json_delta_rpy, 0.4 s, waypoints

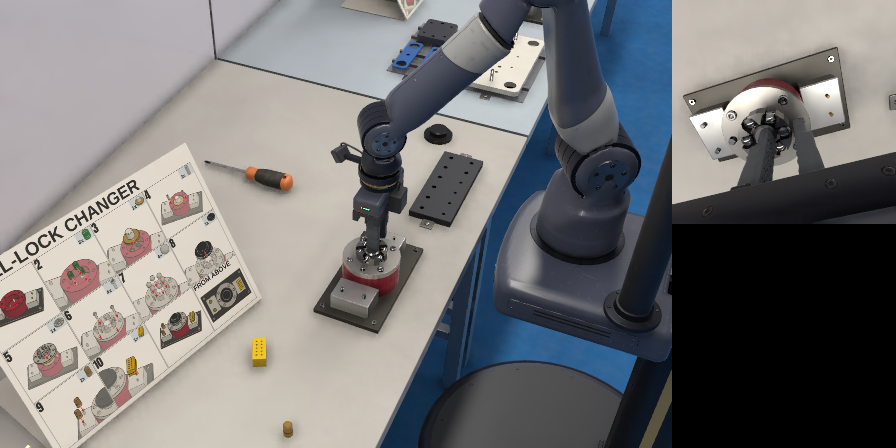R 372 176 91, 0 0 -100, -1 -100 0, 22. Base. Camera 5 1190 1069, 30 -69 -66, -91 -40 0

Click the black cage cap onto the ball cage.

{"arm": {"position": {"x": 0.9, "y": 0.8, "z": 4.6}, "rotation": {"roll": -0.1, "pitch": 0.0, "yaw": 0.0}, "grip": 0.17}, "base": {"forward": 0.0, "left": 0.1, "turn_left": 0.0}}
